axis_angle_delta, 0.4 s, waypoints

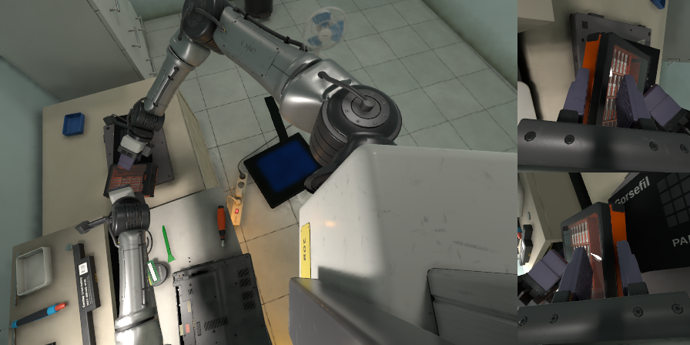R 607 -299 115, 51 62 -60, 9 -73 -68, 31. L 597 -188 113, 66 -45 -60, 11 -73 68, 33. Base. Camera 164 -56 728, 3 -36 -93, -100 -7 0

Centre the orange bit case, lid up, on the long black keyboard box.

right position: 0.0 1.4 0.2; rotation: 0.92 0.12 0.36 2.3; gripper: 2.8
left position: -0.2 -1.3 0.4; rotation: -0.93 -0.11 -0.34 2.0; gripper: 3.0
base: 3.1 1.4 -4.6
